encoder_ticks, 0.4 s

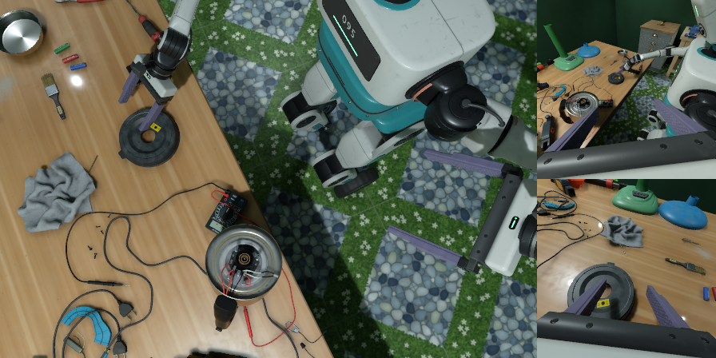R joints 53 44 -71 93 -150 50 48, 642 -209 75, 70 12 -71, 20 -98 3, 92. L joints 83 124 -39 115 -22 93 -32, 221 339 499, 39 -67 -63, -79 -59 13, 128. Torso joints 321. Camera 488 330 1132, -10 -18 -98, -90 44 0
2654,2546,1240,3106,346,2620,2593,92,2993,3464,1609,3361,1801,3109,1689,128,321

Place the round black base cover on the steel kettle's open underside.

2646,2514,1215,3041,326,2570,2598,92,2993,3463,1610,3361,1801,3109,1690,128,321
